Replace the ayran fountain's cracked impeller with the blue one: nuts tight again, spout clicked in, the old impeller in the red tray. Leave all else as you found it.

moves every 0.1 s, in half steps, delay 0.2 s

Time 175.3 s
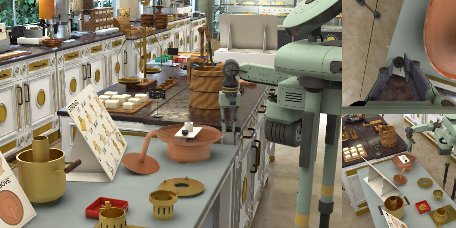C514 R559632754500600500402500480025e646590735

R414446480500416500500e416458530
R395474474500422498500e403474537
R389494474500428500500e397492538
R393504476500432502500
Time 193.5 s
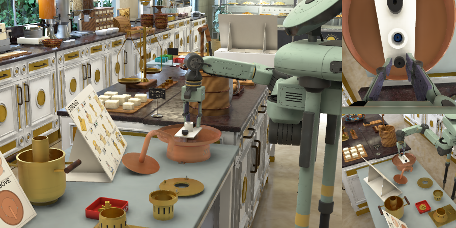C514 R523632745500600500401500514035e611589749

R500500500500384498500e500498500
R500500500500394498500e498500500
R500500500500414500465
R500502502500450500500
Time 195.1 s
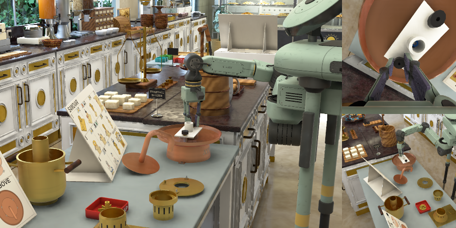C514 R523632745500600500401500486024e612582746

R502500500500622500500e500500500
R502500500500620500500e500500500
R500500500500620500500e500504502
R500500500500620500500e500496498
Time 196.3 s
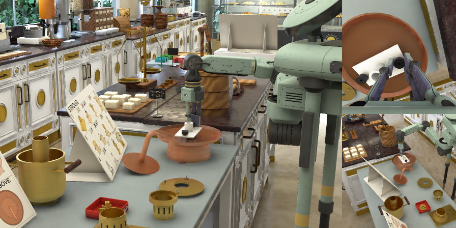C514 R522632745500600500584500554024e612581746

R500500502500618500500e502496498
R500500502500616500500e500504502
R500500502500618500500e502500500
R500500502500602500500
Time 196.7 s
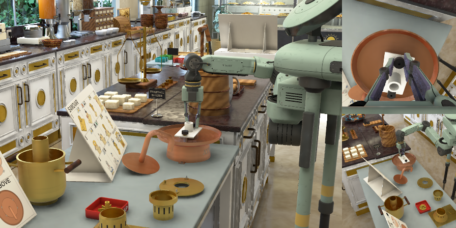C514 R522632745500600500595500468024e612581746

R500500502500584500510
R500500502500552500500
R500500500500512500500
R500500498500454500500e499522510
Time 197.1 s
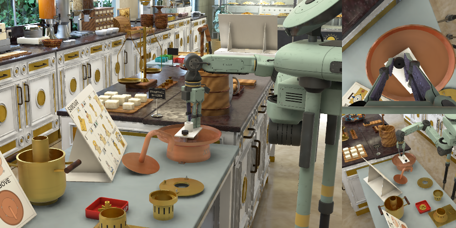C514 R522632745500600500551500414028e612577744

R500498498500406500500
R500500500500386500500
R500500500500384500500
R500500498500384500500
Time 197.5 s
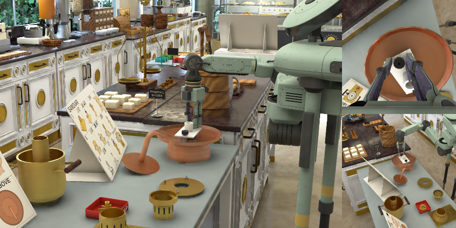C514 R522632745500600500583500444035e612583747

R500502498500384500500
R500502498500380500500e496512504
R500500500500384500500
R500498500502382500500e500494498
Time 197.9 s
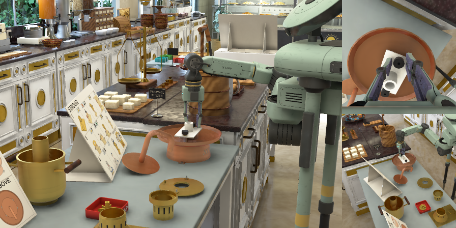C514 R522632745500600500591500540035e611589749

R500500500500380500500
R502500500500382500500e502498500
R500500500500382500500e502498500
R502500500500382500500e502488496
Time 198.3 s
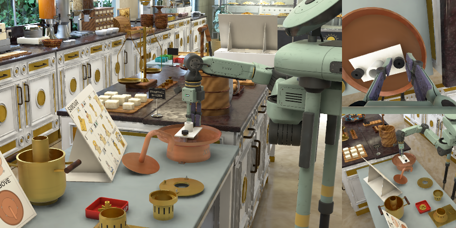C514 R522632745500600500526500597035e611590749

R500500500500382500500e500502500
R500500500500382500500e500506502
R500500500500384500500e500500500
R502500502500384500500e500502500
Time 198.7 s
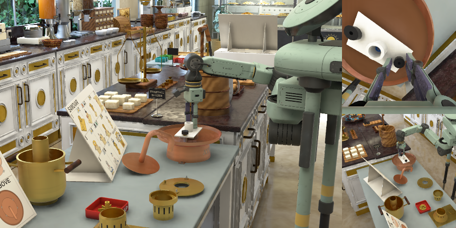C514 R523632745500600500449500586035e611590749

R502500502500382500500e500496498
R500500500500384500500e498500500
R500500500500384500500e500494498
R498500500500380500500
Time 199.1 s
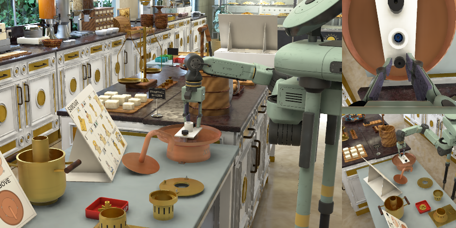C514 R523632745500600500401500515035e611590749

R500500502502386500500e498498500
R500500500502398500500e500492498
R500500500500414500466
R498500500500452500500
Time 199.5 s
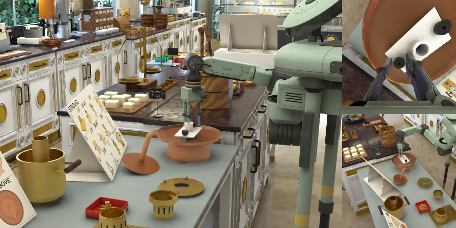C514 R523632745500600500426500433035e611589749

R500500502500492500500
R502500500500548500500
R502500500500592500500
R502500500500614500500e508454483
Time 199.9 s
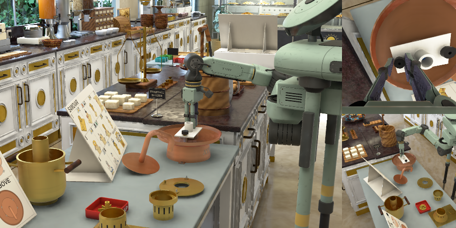C514 R522632745499600500444500417026e611590749

R502500500500618498500
R502500500500622500500
R502500500500620500500e502490496
R502500500500620500500
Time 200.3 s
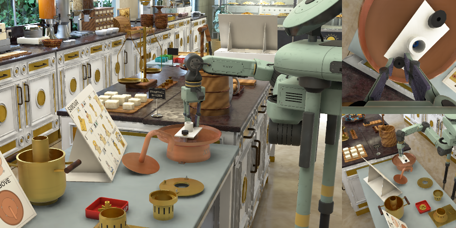C514 R522632745500600500401500487025e612581746

R502500500500620500500e500500500
R502500500500620500500e498510504
R500500500500618500500e500506502
R500500500500618500500e500500500
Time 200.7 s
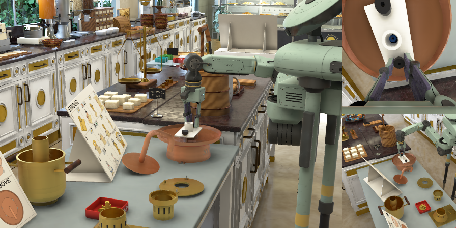C514 R522632745500600500428500570024e612581746

R500500500500618500500e502498500
R500500500500618500500e502498500
R500500500500620502500e502496498
R500500500500616502500e502506502
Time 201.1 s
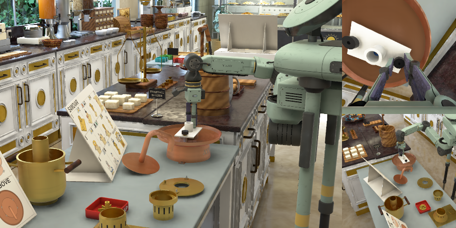C514 R522632745500600500522500598024e612581746

R500500500500618500500e502500500
R500500502500616500500e500500500
R500500502500618500500e502500500
R500500502500618500500e500504502
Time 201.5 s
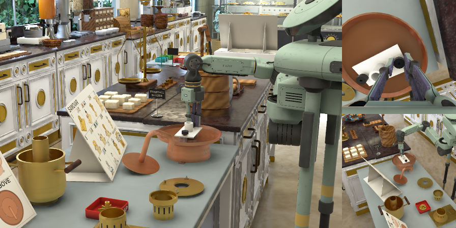C514 R522632745500600500584500555024e612581746

R500500502500620500500e502494498
R500500502500618502500e502500500
R500500502500616500500e504498498
R500500502500606500500
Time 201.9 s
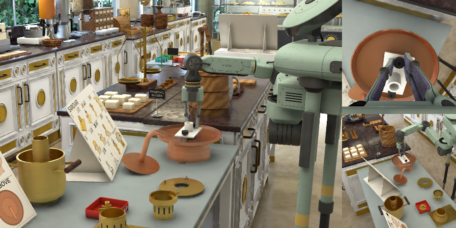C514 R522632745500600500595500468024e612581746

R502500502502590500500
R500500502502556500500
hold
R498500500500506500500
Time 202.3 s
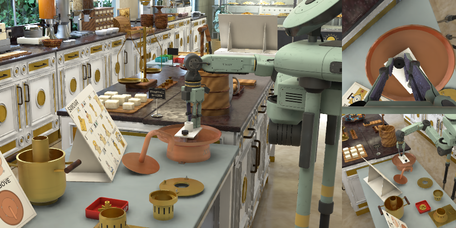C514 R523632745500600500552500414025e612576744

hold
hold
R498500500500502502510
R498500500500502502509
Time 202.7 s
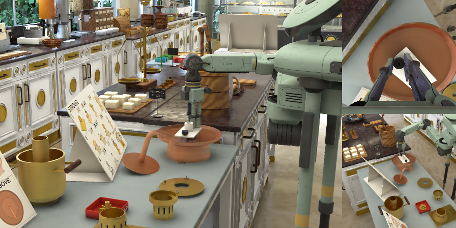C514 R523632745500600500548500412025e612576743

hold
R500500500
hold
hold
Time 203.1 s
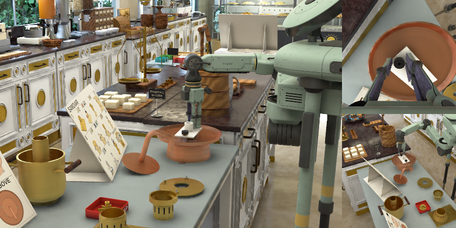C514 R522632745500600500547500412034e613576743

R500482500500468500500
R500464500502434502500e501518510
R500452500502412504500
R498450498504400504500
R495450494506392503500
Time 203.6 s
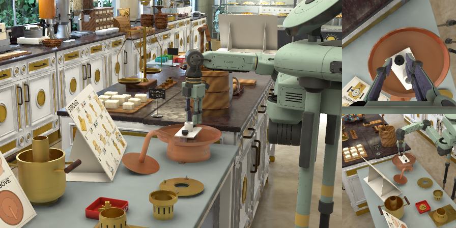C514 R522625745498600501579502439034e613579745

R493454491506392503526
R488462483508390503500
R484474475508392503500
R479482468510394501500e478504504
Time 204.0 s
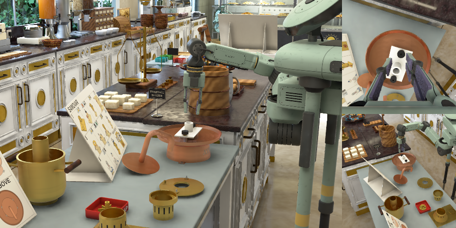C514 R521615743493600502598507518040e610583747

R474488462512394501500e476498502
R472494456514392501500e467510507
R467500453514392501500e472500503
R467500453514392501500e472496501
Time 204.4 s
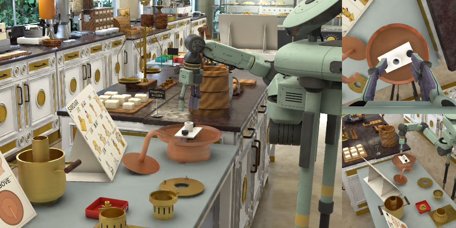C514 R515612735489599504554502584060e604585748

R469498451514392501500
R467500451516392500500e464506503
R467502453518396500500e470492497
R469500453520394500500e462504500
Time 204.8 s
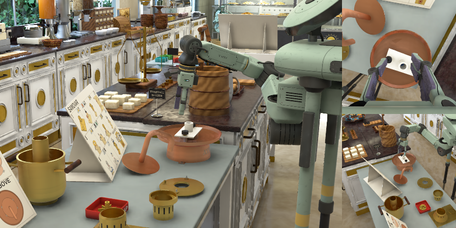C514 R508612724485599505475491596060e597585749

R469498453520396500500
R467500453520396498500e457500496
R467500451522394498500e463486491
R469500451524394498500e457496492
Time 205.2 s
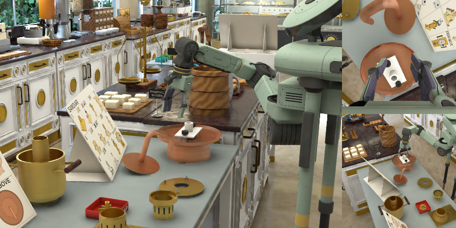C514 R500612712480598507409479537060e588585748

R469500453526394498500
R467500453526394498500
R467498453526396498500
R467498451528396497500e451502487
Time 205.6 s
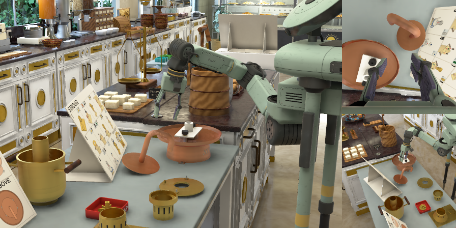C514 R493612701476597508413482455060e577586746

R470500455528402497500e468478483
R474500462524418498500e476478484
R483500471518438498500e477496490
R491500485510466499500
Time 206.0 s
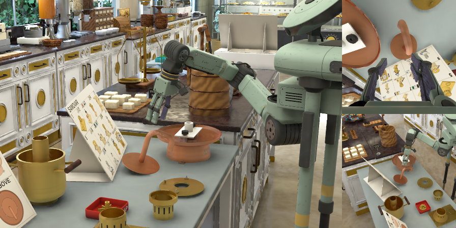C514 R488612693473596509456496411060e568583743

hold
hold
hold
R500500500500500500500
hold
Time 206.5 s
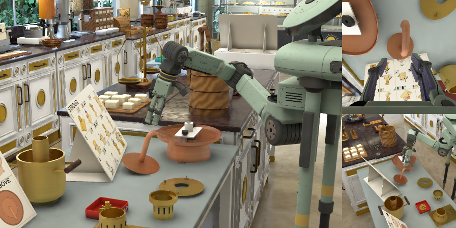C514 R486612691472595509470500405060e566584742

hold
R491512485508502497480
R481528472514502495500
R476556482
R476578504
R481578514500500500500
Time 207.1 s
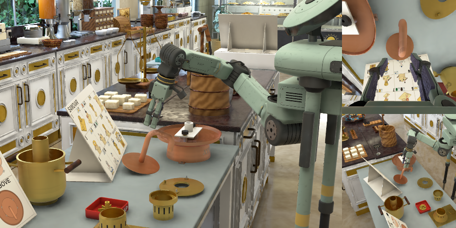C514 R484616687474595515469507405050e561582739

R485562511
R487548507
R491536507
R496520502
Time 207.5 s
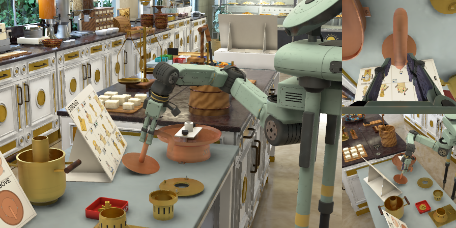C514 R479633689474595516469507405040e559589741

R500506502
R500500500
R500500500
R500500500500500500460
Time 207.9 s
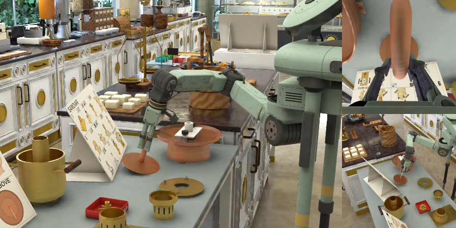C514 R479636690474595516469507405040e559591742

hold
hold
hold
hold
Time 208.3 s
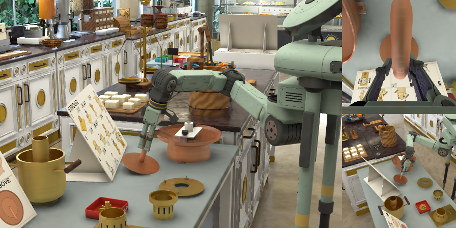C514 R479636690474595516469507405026e559591742

hold
hold
hold
hold
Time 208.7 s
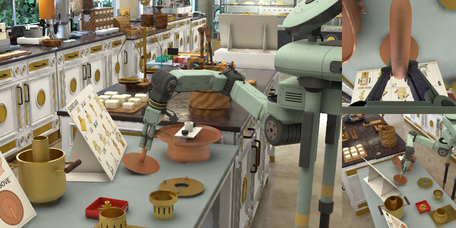C514 R479636690474595516469507405019e559591742

hold
R500472500
R500442500
R500412500
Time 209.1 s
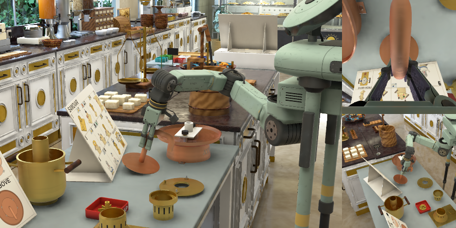C514 R479635690474595516469507405018e559590741

R502394502
R511388511500502498500
R524392524498500496500
R545424548495500492500e535486509
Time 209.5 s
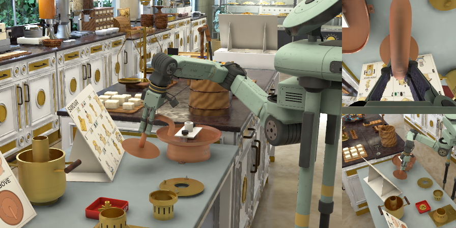C514 R479615690475596515469507405018e560579738

R565452570493500487500
R576474581493500485500e573502527
R580486585493500485500e586490522
R583490587492500483500e586498520
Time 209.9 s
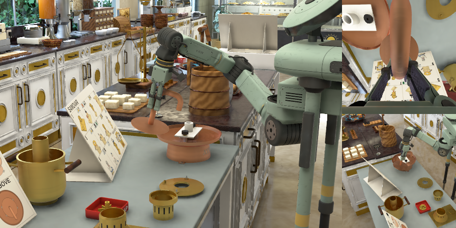C514 R490599702481598511470505405018e572578742

R580490585490500483500e582498514
R578492583491500485500e581490506
R571494576493500487500e567496504
R553502553495500488500
